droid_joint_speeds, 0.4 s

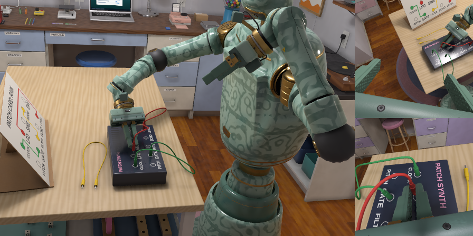R joints 71 23 -75 81 123 -60 140, 504 52 894, -7 81 -58, 100 9 0, 9. L joints 91 74 -23 134 -119 124 -27, 360 287 1227, 63 -27 -73, -62 -74 -26, 110. Torso joints 280. Base. Camera 762 1135 1604, -31 -82 -48, -95 29 10

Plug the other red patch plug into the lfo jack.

[-0.04, -0.02, 0.00, -0.04, -0.01, 0.01, -0.06, 1.00, 0.00, 0.00, 0.00, 0.00, 0.00, 0.00, 0.00, 0.00, 0.000, 0.000, 0.000, 0.000]
